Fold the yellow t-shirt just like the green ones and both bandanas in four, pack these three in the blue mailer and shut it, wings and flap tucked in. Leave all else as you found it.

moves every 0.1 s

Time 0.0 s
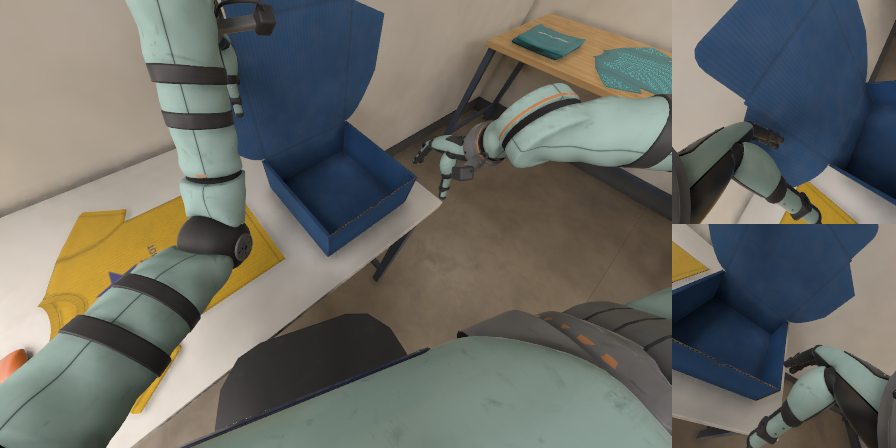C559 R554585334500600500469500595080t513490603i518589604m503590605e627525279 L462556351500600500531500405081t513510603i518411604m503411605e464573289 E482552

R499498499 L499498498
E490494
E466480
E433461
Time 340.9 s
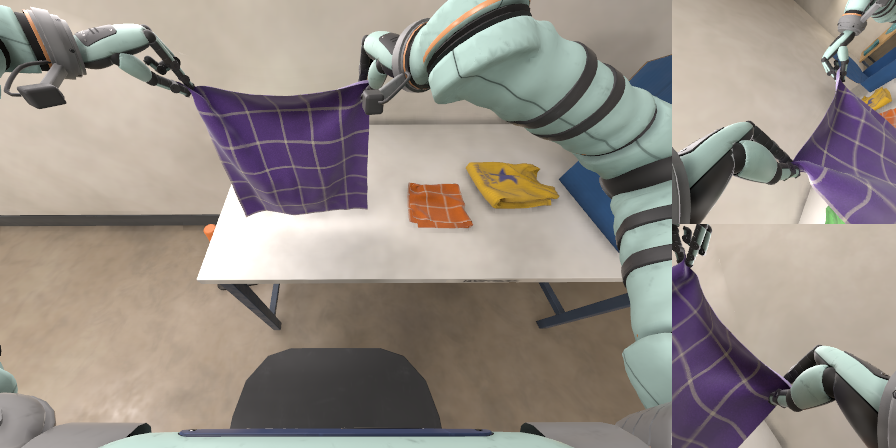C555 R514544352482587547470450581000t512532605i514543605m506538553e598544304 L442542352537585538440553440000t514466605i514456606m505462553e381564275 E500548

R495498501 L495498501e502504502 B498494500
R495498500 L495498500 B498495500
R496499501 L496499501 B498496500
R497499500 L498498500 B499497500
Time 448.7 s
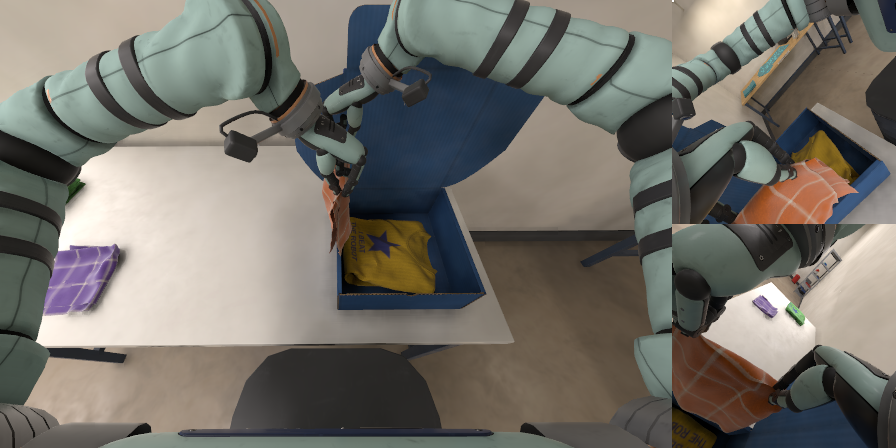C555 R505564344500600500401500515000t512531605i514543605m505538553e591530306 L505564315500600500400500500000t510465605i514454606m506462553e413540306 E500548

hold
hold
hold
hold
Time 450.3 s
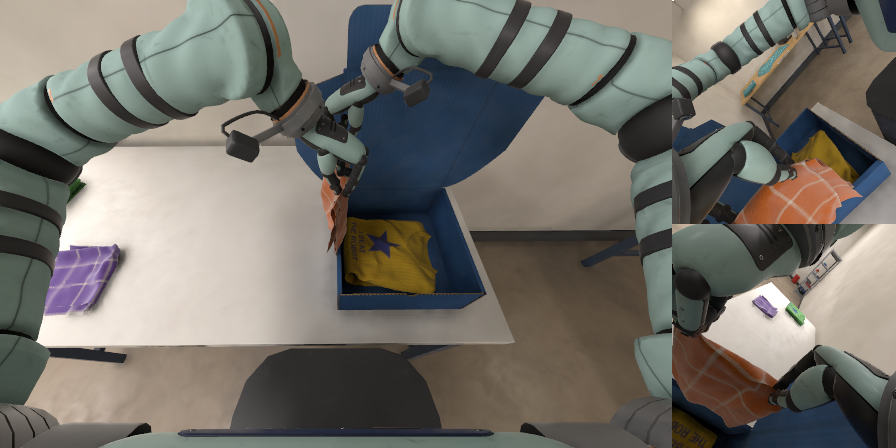C555 R506564344500600500401500515000t512531605i514543605m505538553e591530306 L505564315500600500400500500000t510465605i514455606m506462553e413540306 E500548

hold
hold
hold
hold
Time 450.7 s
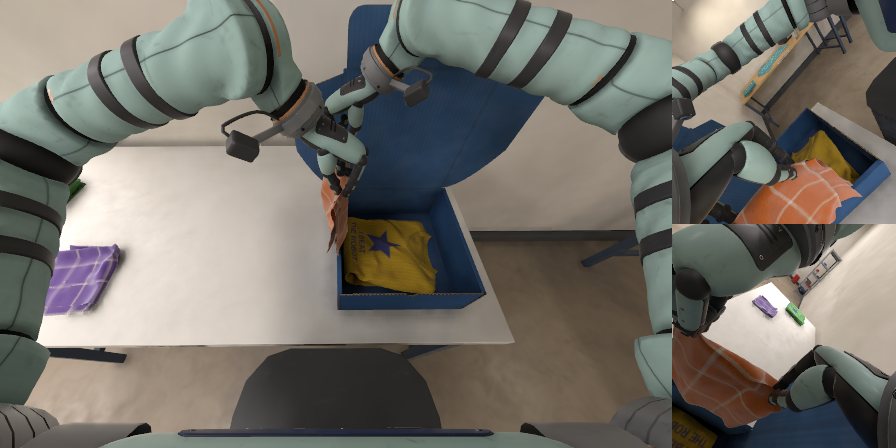C555 R506564344500600500401500515000t512531605i514543605m505538553e591530306 L505564315500600500400500500000t510465605i514455606m506462553e413540306 E500548

hold
hold
hold
hold
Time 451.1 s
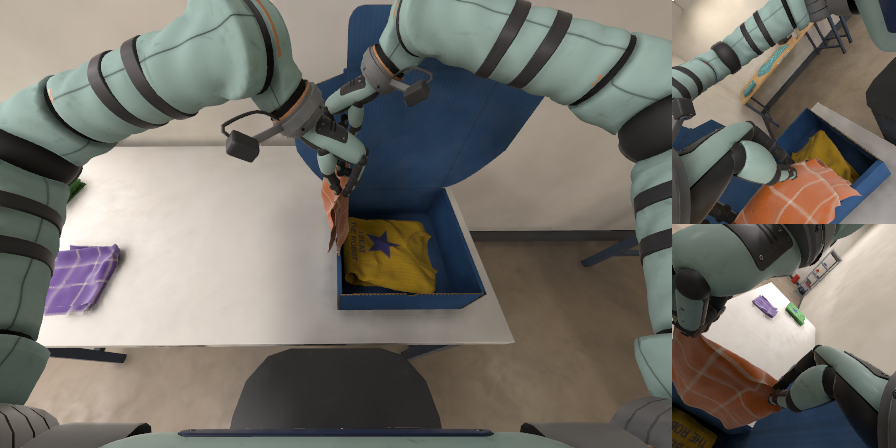C555 R506564344500600500401500515000t512531605i514543605m505538553e591530306 L505564315500600500400500500000t510465605i514455606m506462553e413540306 E500548

hold
hold
hold
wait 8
R505500499 L505500499
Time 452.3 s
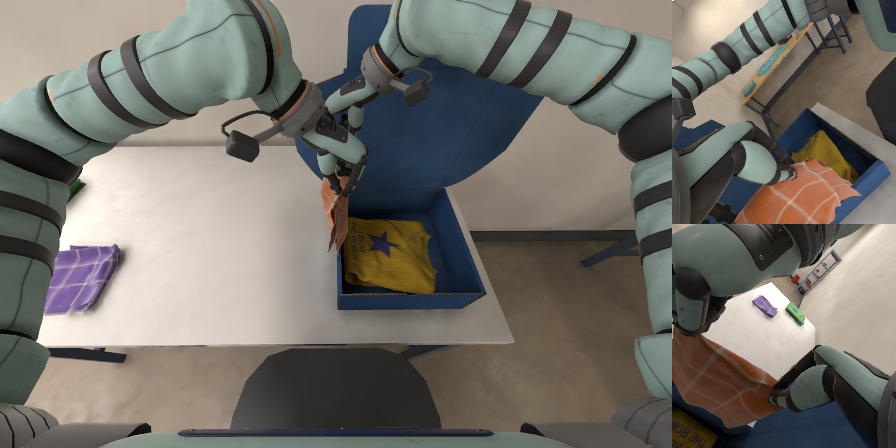C555 R506564344500600500401500515000t512531605i514543605m505538553e591530306 L505564315500600500400500500000t510465605i514455606m506462553e413540306 E500548

R511502499 L511502499
R515504499 L516504499
R518505500 L518506499
R518508500500499500500 L518508499
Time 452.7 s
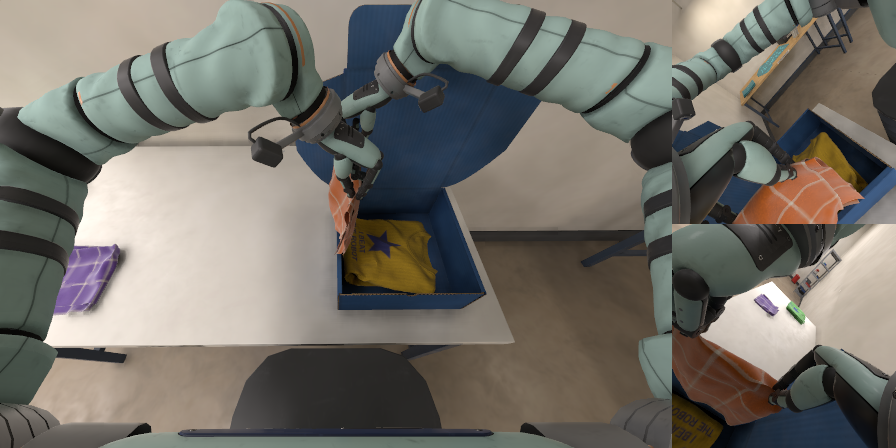C555 R512566344500600500401500515000t512531605i514543605m505538553e596532304 L512566315500600500400500500000t510465605i514455606m506462553e419541308 E500548

R516511500 L517511499
R512513499 L513513499
R509515499500499499500 L508515499
R505518499 L505518499
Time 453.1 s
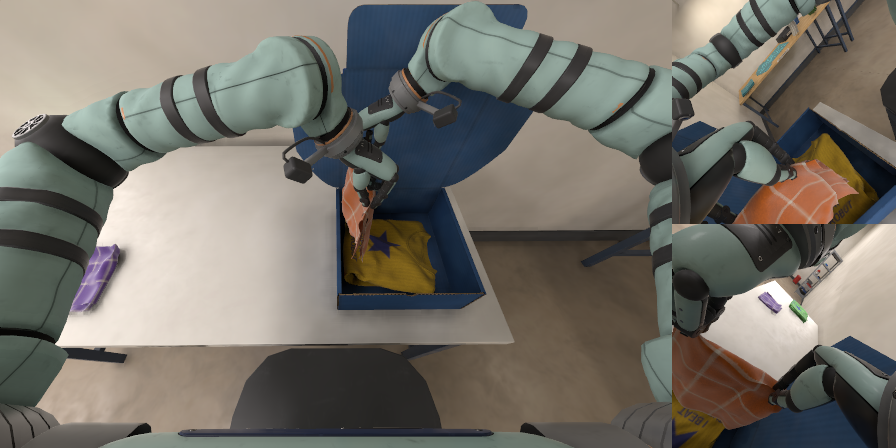C555 R518572344500600500401500513000t512531605i514543605m505538553e600536302 L517572315500600500400500500000t510465605i514455606m506462553e424545310 E500548

R504521499 L504521499
R503522499 L503522498
R504522499500499500500 L504522498
R505522498 L505522499
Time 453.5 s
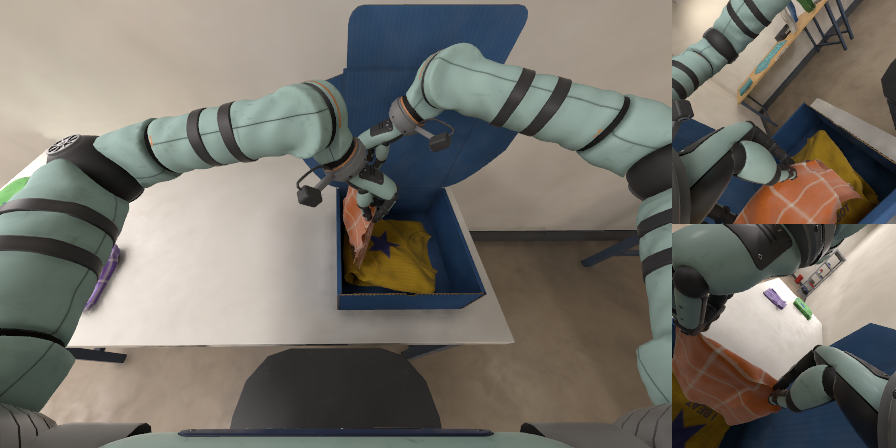C555 R520582344500600500401500512000t512531605i514543605m505538553e602542302 L520582315500600500400500500000t510465605i514455606m506462553e425552310 E500548

R507520498501499500500 L507520499
R510518499 L510518498
R513517499500499500500 L512518498
R515517499 L514516499
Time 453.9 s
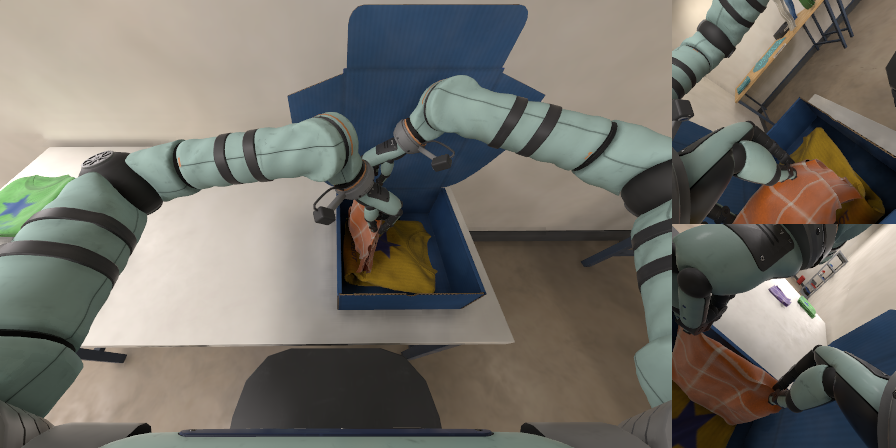C555 R524592344500600500401500511000t512531605i514543605m505538553e605548300 L524592315500600500400500500000t510465605i514455606m506462553e429558310 E500548

R515515499500499500500 L515514499
R514511499 L515512499
R514509499500499500500 L514509498
R512507499 L512506498
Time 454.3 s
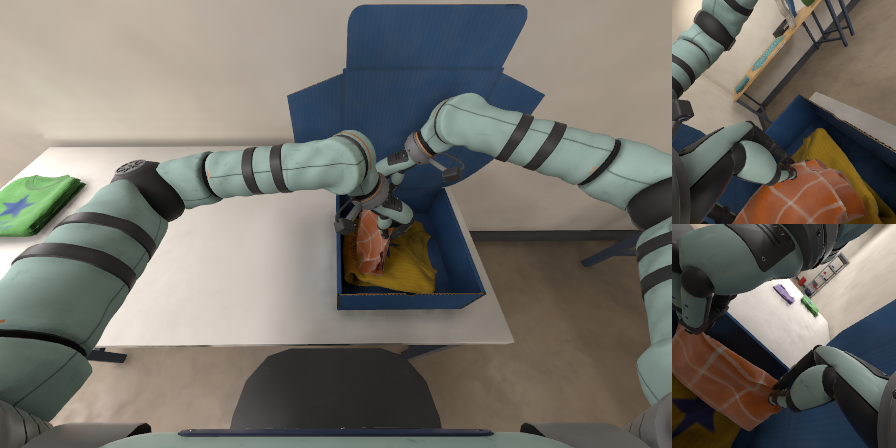C555 R531598344500600500400500509000t512531605i514543605m505538553e609551297 L531598315500600500400500500000t510465605i514455606m506462553e435562311 E500548

R509504499500499499500e504500497 L509504498
R505501499 L504502499
hold
hold
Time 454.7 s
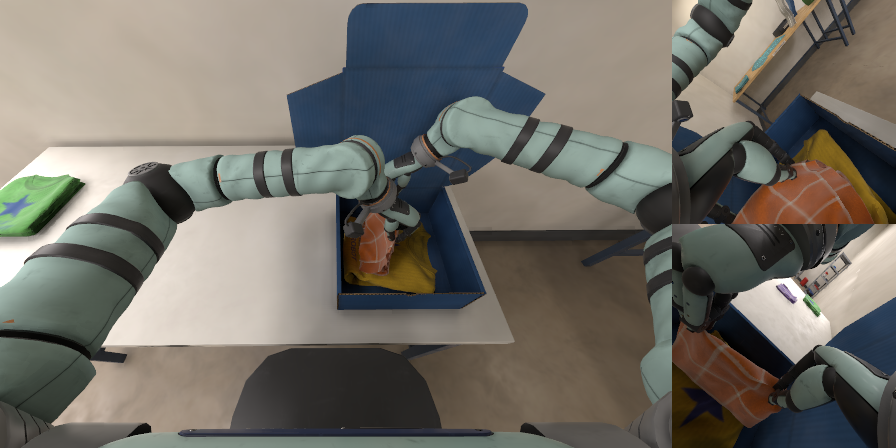C555 R534599344500600500400500508000t512531605i514543605m505538553e610551296 L533599315500600500400500500000t510465605i514455606m506462553e438563311 E500548

hold
hold
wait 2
R498498498
hold
